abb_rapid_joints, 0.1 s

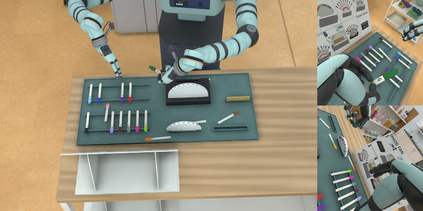R joints 74 75 -38 97 120 -88 25, 553 -258 261, 0 0 -100, 76 64 0, 81, tips 13 -10 103, 20 89 104, 5 90 105. L joints 96 31 -56 61 137 -90 80, 554 -62 259, -63 -53 -57, -77 35 53, 0, tips 14 -29 91, 15 -48 92, 5 -36 57. Torso joints 214. Base. Camera 1625 192 1605, -56 -14 -82, -17 98 -6
T_ROB_R: MoveAbsJ [74.2,74.9,-38.5,97.1,120.1,-87.5,25.3], vmax, fine, tool0;
T_ROB_R: g_MoveTo 80.6;
T_ROB_R: Set_thumb [12.7,-10.4,103.3];
T_ROB_R: Set_index [19.8,89.0,104.3];
T_ROB_R: Set_middle [5.3,89.7,105.2];
T_ROB_L: MoveAbsJ [96.1,31.1,-56.4,61.3,136.8,-90.4,79.8], vmax, fine, tool0;
T_ROB_L: g_MoveTo 0.1;
T_ROB_L: Set_thumb [14.2,-29.3,90.6];
T_ROB_L: Set_index [15.4,-47.6,91.6];
T_ROB_L: Set_middle [5.2,-36.4,56.7];
Set_torso [214.3];
Set_base [0.0,0.0,0.0];

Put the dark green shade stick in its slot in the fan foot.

T_ROB_R: Set_thumb [12.6,-10.3,103.3];
T_ROB_R: Set_index [19.9,89.0,104.3];
T_ROB_R: Set_middle [5.4,89.7,105.2];
T_ROB_L: MoveAbsJ [97.2,29.8,-55.1,57.3,142.5,-94.8,79.5], vmax, fine, tool0;
T_ROB_L: Set_thumb [14.5,-32.0,89.5];
T_ROB_L: Set_index [15.5,-45.0,90.4];
T_ROB_L: Set_middle [5.2,-36.4,56.6];
Set_base [-0.1,0.0,0.0];
